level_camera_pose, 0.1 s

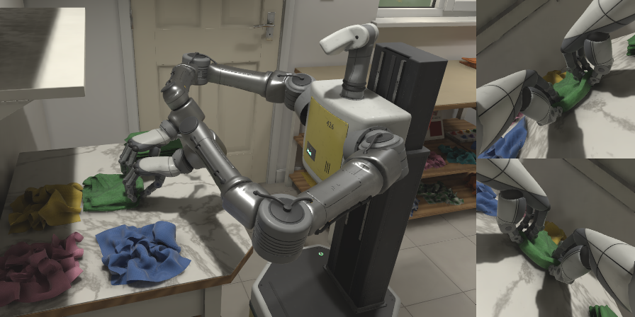R -263 630 1012, -33 92 -21, -78 -39 -49, 4, tips 18 44 132, 24 63 135, 7 65 135, -11 62 132. L -231 630 919, -40 92 -3, 91 40 7, 4, tips 18 -44 132, 25 -63 134, 7 -64 135, -11 -60 132. Base. Camera 1457, 2 49 87, 100 -5 0
R434658503467592479422461451004t500500500i500500500m500500500r500500500 L442657480460592497591540507004t500500500i500500500m500500500r500500500 B500500500

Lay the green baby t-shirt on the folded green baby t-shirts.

R434655503465591477423458452000t501513495i499491497m500495498r500499500 L442655480458590497590543507000t500488496i499508497m500504499
